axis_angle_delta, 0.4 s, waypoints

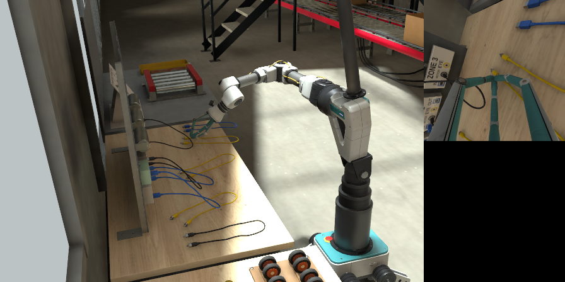R 640 -474 47, 72 -20 -67, -64 19 -74, 0, tips 0 -6 200, 5 3 200, -5 3 200. Base. Camera 963 1562 986, -18 -88 -43, -97 23 -7

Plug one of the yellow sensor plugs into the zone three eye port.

position: 2.9 -0.9 -2.1; rotation: -0.79 0.05 -0.61 0.6; gripper: 0.0; thumb: 0.0 0.5 -0.1; index: -0.7 -0.5 -0.3; middle: 0.7 -0.3 -0.3
base: 0.0 0.0 0.0
